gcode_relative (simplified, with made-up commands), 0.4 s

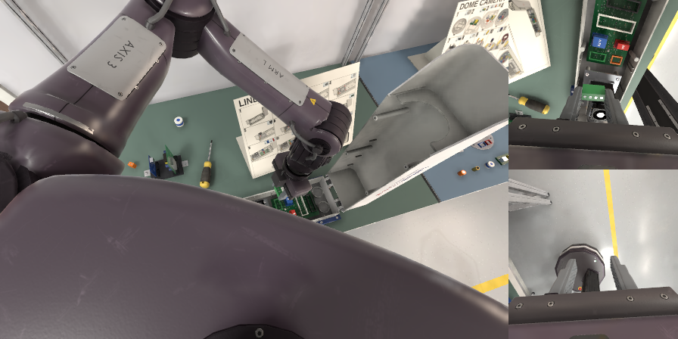R 109 -541 1053, -1 0 -100, -87 -50 0, 50. L 323 19 1011, -15 16 -98, -75 -66 0, 33. Base. Head 20 66. Camera 109 15 1609, 38 14 -91, 34 -94 0

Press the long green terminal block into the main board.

T1 G91 G1 X0.1 Y0.3 Z0.2
T2 G91 G1 X-2.6 Y-12.7 Z-81.1 A0.0 B0.0 C-4.8 S23.7
